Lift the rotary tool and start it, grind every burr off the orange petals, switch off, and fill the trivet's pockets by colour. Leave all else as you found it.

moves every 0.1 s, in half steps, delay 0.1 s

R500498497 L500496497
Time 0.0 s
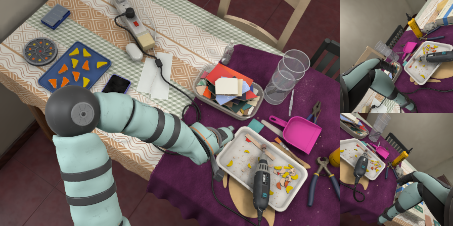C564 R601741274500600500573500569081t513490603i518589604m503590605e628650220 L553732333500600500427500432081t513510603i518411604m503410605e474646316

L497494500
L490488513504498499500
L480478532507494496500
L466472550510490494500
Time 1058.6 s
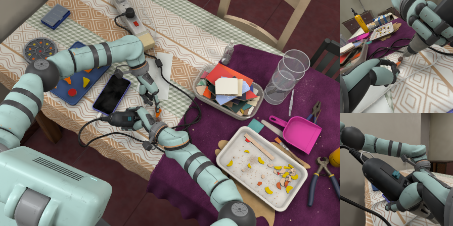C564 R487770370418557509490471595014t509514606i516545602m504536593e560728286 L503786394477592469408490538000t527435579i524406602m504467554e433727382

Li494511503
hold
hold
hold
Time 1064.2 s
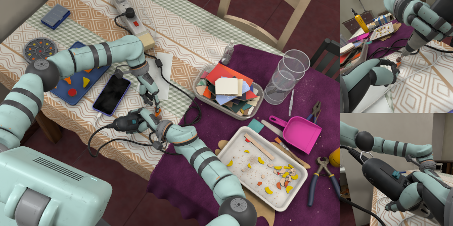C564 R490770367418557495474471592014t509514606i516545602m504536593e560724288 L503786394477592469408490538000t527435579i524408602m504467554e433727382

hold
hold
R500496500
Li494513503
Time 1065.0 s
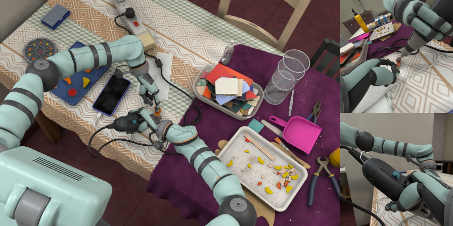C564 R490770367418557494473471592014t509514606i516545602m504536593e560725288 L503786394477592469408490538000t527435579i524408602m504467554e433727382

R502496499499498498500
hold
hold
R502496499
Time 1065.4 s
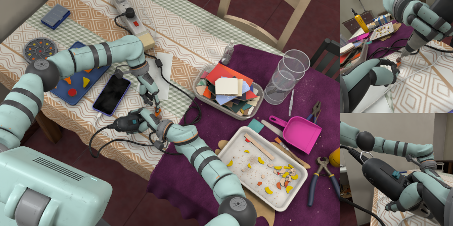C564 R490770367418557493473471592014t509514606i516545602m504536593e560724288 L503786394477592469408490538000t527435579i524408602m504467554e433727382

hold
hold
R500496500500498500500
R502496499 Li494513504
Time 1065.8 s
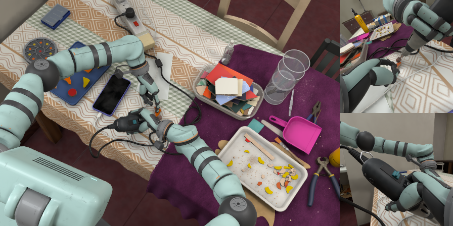C564 R490770367418557493473471592014t509514606i516545602m504536593e560724288 L503786394477592469408490538000t527435579i524408602m504467554e433727382

R502496499
hold
hold
Li494512503
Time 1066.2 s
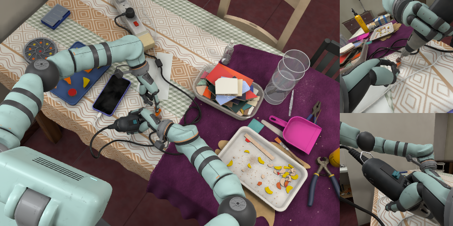C564 R491770367418557493472471592014t509514606i516545602m504536593e560724288 L503786394477592469408490538000t527435579i524408602m504467554e433727382

hold
hold
hold
R502496499500498500500
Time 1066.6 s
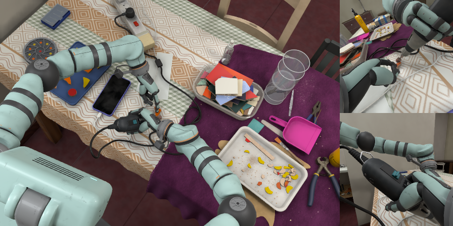C564 R491770367418557493472471591014t509514606i516545602m504536593e560724288 L503786394477592469408490538000t527435579i524408602m504467554e433727382

hold
hold
hold
R503496500
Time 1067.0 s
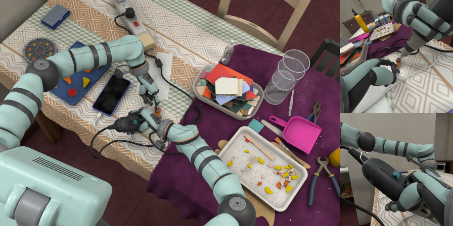C564 R491770366418556492471471591014t509514606i516545602m504536593e559724288 L503786394477592469408490538000t527435579i524408602m504467554e433727382

hold
hold
R502496499500498497500
hold
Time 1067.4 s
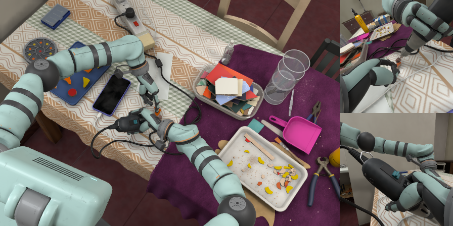C564 R491770367418556492471471591014t509514606i516545602m504536593e559724288 L503786394477592469408490538000t527435579i524408602m504467554e433727382

hold
R500496500500500500500 Li493511502
hold
R502496499
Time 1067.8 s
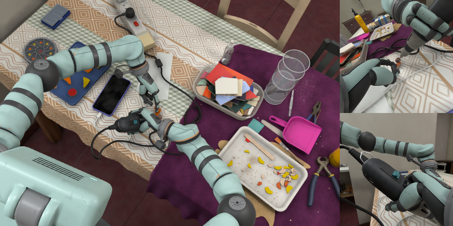C564 R491770366418557491470471591014t509514606i516545602m504536593e559724288 L503786394477592469408490538000t527435579i524408602m504467554e433727382

Li494512503
R502496499500498500500 Li494511503
hold
hold
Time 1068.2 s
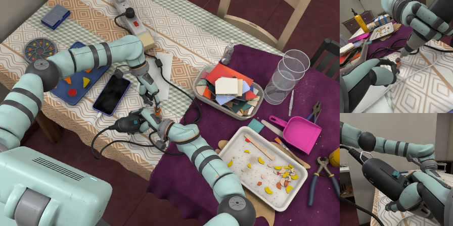C564 R491770366418557491470471591014t509514606i516545602m504536593e559724288 L503786394477592469408490538000t527435579i524408602m504467554e433727382

hold
R502496499 Li494511504
hold
Li494512504
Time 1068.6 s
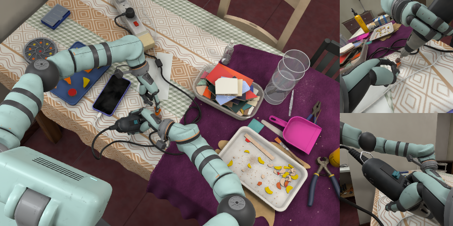C564 R491770366418557491469471591014t509514606i516545602m504536593e559724289 L503786394477592469408490538000t527435579i524408602m504467554e433727382

R503496500499498498500
Li494511503
hold
hold
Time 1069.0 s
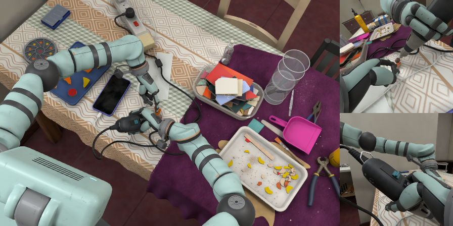C564 R491770366418557490468471590014t509514606i516545602m504536593e559724289 L503786394477592469408490538000t527435579i524408602m504467554e433727382

hold
hold
R500496497
Li494510502
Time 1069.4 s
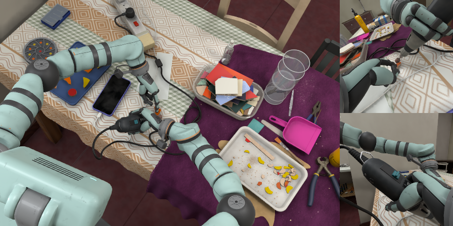C564 R491770366419557490468471590014t509514606i516545602m504536593e559724289 L503786394477592469408490538000t527435579i524408602m504467554e433727382

hold
hold
hold
R502496499500498500500 Li494511503
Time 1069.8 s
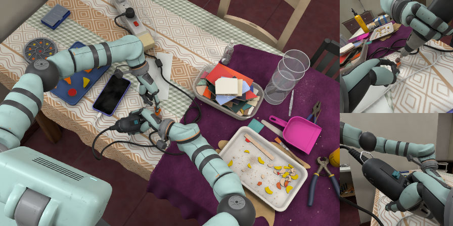C564 R491770366419557490468471590014t509514606i516545602m504536593e559724289 L503786394477592469408490538000t527435579i524408602m504467554e433727382

hold
hold
hold
hold
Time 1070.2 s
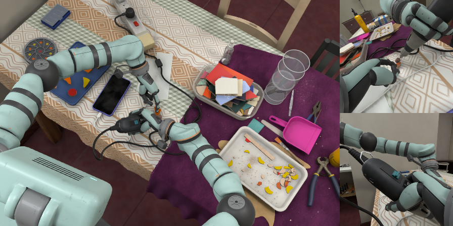C564 R491770366418557489468471590014t509514606i516545602m504536593e559724289 L503786394477592469408490538000t527435579i524408602m504467554e433727382

hold
hold
R502496499500498500500
hold
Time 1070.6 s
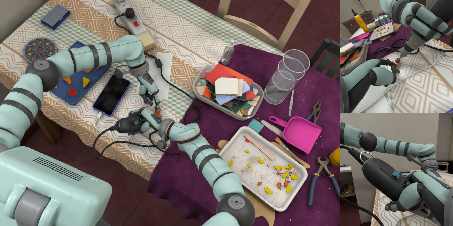C564 R491770366418557489468471590014t509514606i516545602m504536593e559724289 L503786394477592469408490538000t527435579i524408602m504467554e433727382

hold
Li494511504
R502496499
hold
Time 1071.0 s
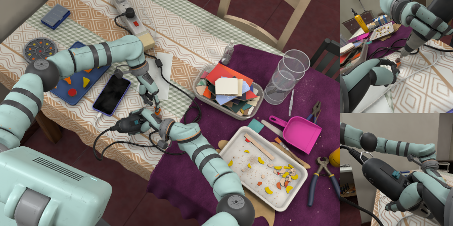C564 R491770366418557488467471590014t509514606i516545602m504536593e559724289 L503786394477592469408490538000t527435579i524408602m504467554e433727382

R503496500502498499500
Li494510503
R502496499
hold
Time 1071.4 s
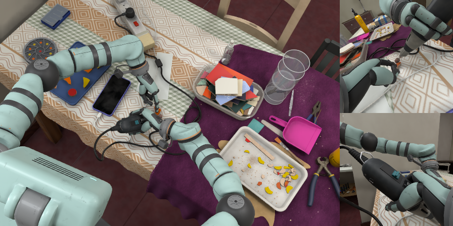C564 R492770366419557488466471590014t509514606i516545602m504536593e559724289 L503786394477592469408490538000t527435579i524408602m504467554e433727382

hold
R502496499499498498500 Li494509502
hold
hold
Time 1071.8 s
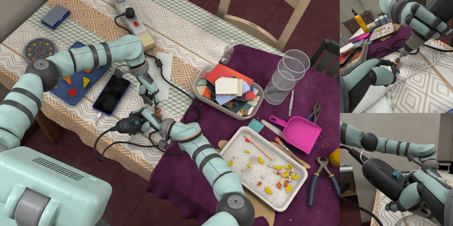C564 R492770366419557487466471589014t509514606i516545602m504536593e559723289 L503786394477592469408490538000t527435579i524408602m504467554e433727382

Li494511502
R502496499
R502496499500498500500 Li494511503
Li494512503
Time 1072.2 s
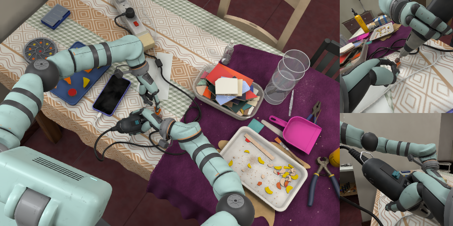C564 R492770366419557487465471589014t509514606i516545602m504536593e558723289 L503786394477592469408490538000t527435579i524408601m504467554e433727382

hold
R502496499
hold
R502496499 Li494512504
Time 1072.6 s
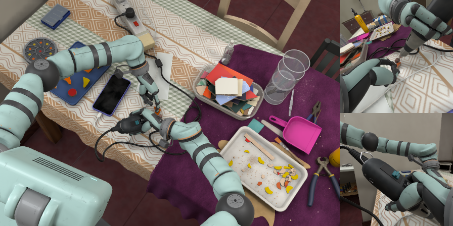C564 R492770366419557486465471589014t509514606i516545602m504536593e558723289 L503786394477592469408490538000t527435579i524408602m504467554e433727382

R502496499500498500500
hold
Li494510503
hold
